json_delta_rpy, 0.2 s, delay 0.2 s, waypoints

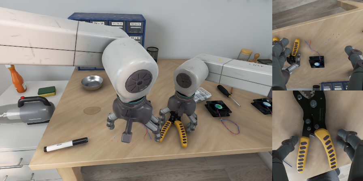R 687 -228 19, 9 -6 -99, -39 -92 2, 83, tips 0 -51 145, 12 49 147, -12 50 147. L 590 -49 118, 23 -8 -97, 29 96 -1, 119, tips 0 68 145, 12 -68 146, -12 -67 147. Camera 313 -12 464, 80 -11 -59, -10 -99 4

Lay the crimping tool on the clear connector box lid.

{"right": {"position": {"x": -1.6, "y": 4.5, "z": -1.7}, "grip": 0.57, "thumb": {"thumb_x": 0.0, "thumb_y": 5.0, "thumb_z": 0.0}, "index": {"index_x": 0.0, "index_y": -6.9, "index_z": 0.0}, "middle": {"middle_x": 0.0, "middle_y": -7.0, "middle_z": 0.0}}, "left": {"position": {"x": 0.0, "y": 0.3, "z": -0.2}, "rotation": {"roll": 0.0, "pitch": 0.2, "yaw": 0.6}, "grip": 0.95, "thumb": {"thumb_x": 0.0, "thumb_y": 0.1, "thumb_z": 0.0}, "index": {"index_x": 0.0, "index_y": 0.4, "index_z": 0.1}, "middle": {"middle_x": 0.0, "middle_y": 0.1, "middle_z": 0.1}}}
